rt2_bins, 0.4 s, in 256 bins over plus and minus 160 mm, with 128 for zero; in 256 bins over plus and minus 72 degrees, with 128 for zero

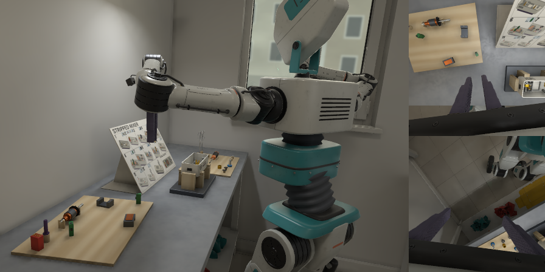R 319 -320 309, 0 0 -100, 0 100 0, 128. L 356 426 268, -1 -1 -100, 76 -65 0, 24. Base. Camera -560 860 486, 79 -57 -20, -58 -82 6

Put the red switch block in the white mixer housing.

0 128 128 128 128 128 128 0 134 198 96 128 128 128 207 128 128 128
